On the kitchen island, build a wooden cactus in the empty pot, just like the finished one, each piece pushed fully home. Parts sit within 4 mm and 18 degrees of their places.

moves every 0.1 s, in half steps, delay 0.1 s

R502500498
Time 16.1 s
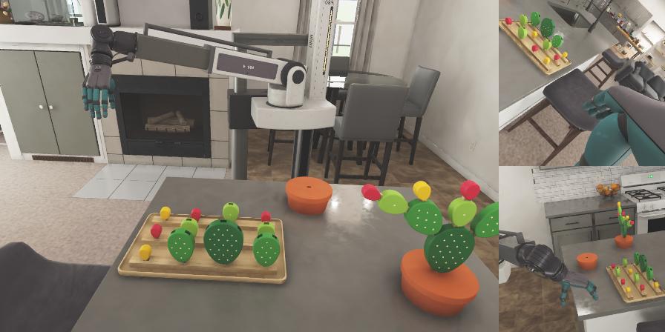C525 R386571491500600500512500401093t515490622i521603619m504605623r487605619l472601598e401525529

R509494491496500502500
R522486480490500503500
R535476467479500506500
R548468458471498507500
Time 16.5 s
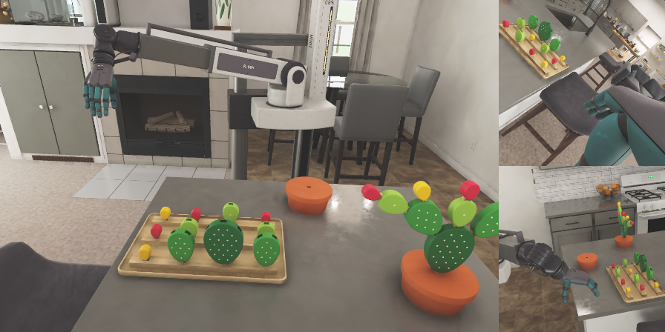C525 R391567486497599489513489401093t515490622i521603619m504605623r487605619l472602598e406525529

R559466449467496505500
R566470440466494503500
R569480432466490499500
R573490428466486495500
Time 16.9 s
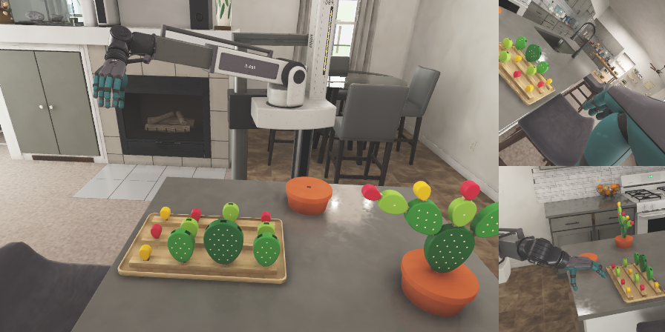C525 R405561472497593464518465408093t515490622i521603619m504605623r487605619l472602598e418527528

R571496428469480491500
R567500430473476489500
R562502433477474486500
R556502439481472484500
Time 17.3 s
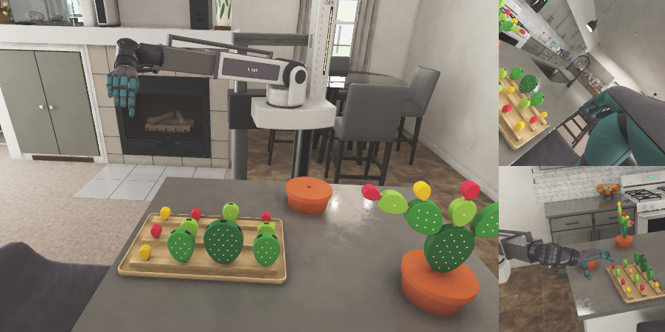C525 R418561458510585449528448419093t515490622i521603619m504605623r487605619l472602598e422535519

R547500446485470487500
R541500452487470487500
R534502459489474489500
R525502470493480491500
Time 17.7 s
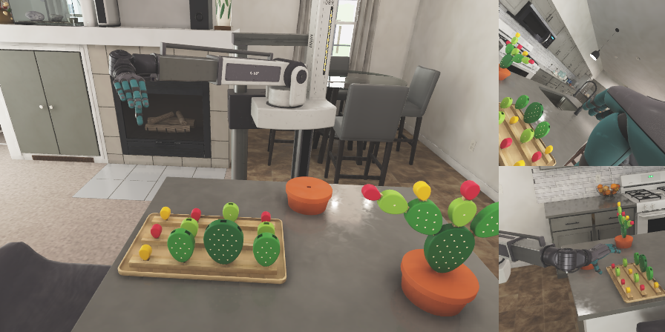C525 R428560448529578445539438432093t515490622i521603619m504605623r487605619l472602598e419540508

R518500482497488494500
hold
hold
hold
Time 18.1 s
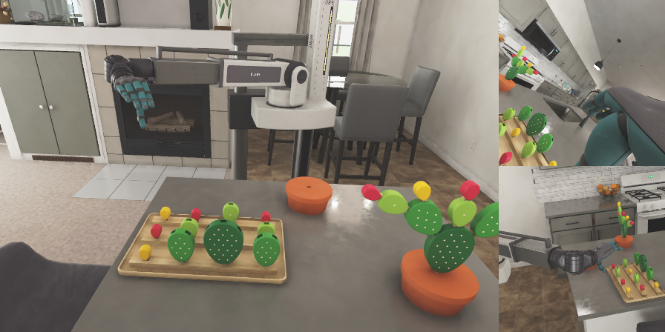C525 R430560446534576446541436435093t515490622i521603619m504605623r487605619l472602598e419541505

B499496500
B498487500
B496475500
B494465501
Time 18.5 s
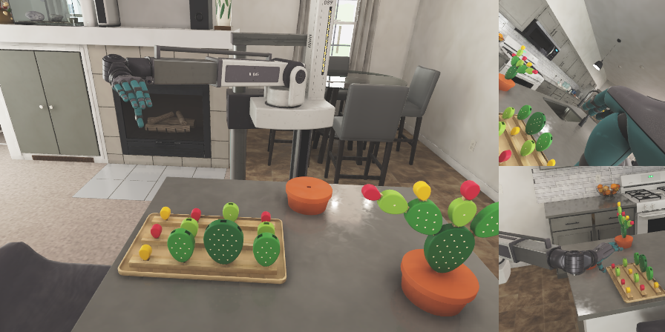C525 R425560446534577446541436435093t515490622i521603619m504605623r487605619l472602598e413541505

B493457501
B492453501
B492453501
B492457501
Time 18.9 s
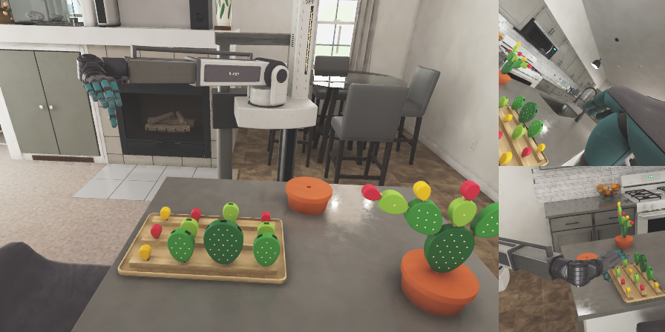C525 R402560447535576446541436435093t515490622i521603619m504605623r487605619l472602598e393541505

B494464500
B496473500
B497485500
hold
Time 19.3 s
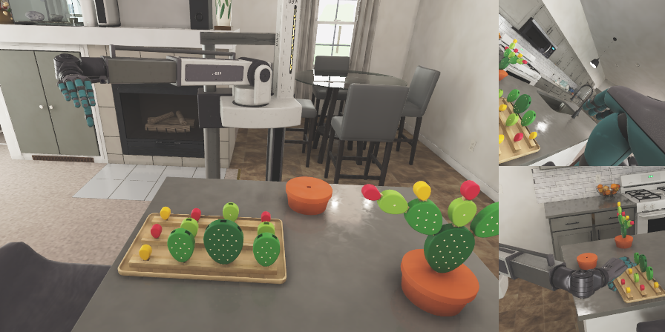C525 R392561447535576446541436435093t515490622i521603619m504605623r487605619l472602598e382541506

R506498499
hold
hold
hold
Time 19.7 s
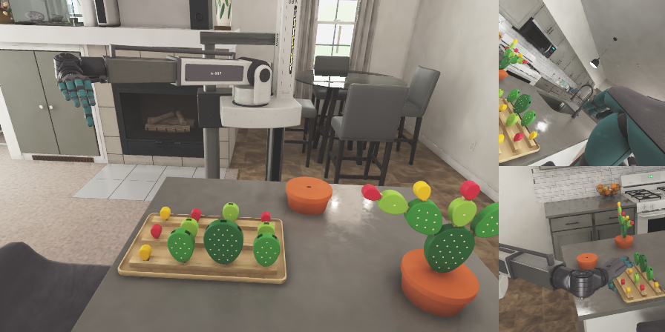C525 R393560447535577446541436435093t515490622i521603619m504605623r487605619l472602598e381542506

hold
hold
hold
R502510498e500510500
R502524498e500524500
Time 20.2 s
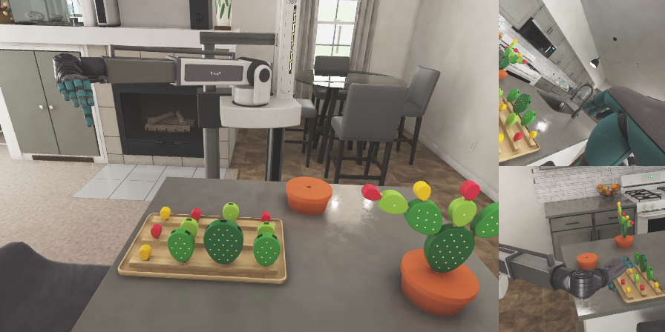C525 R393562448535577446541436435093t515490622i521603619m504605623r487605619l472602598e381542506

R500540498e500538500
R500544496e500544500
R502542496e500542500
R502542498e500542500
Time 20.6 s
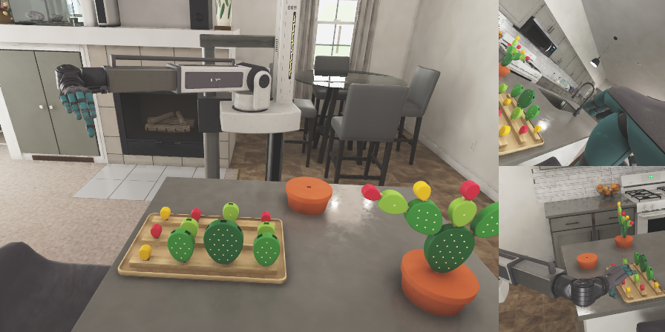C525 R393572447535577446541436435093t515490622i521603619m504605623r487605619l472602598e381551506

R502538498e500538500
R502534498e500534500
R502530498e502530500
R500526498e500528500
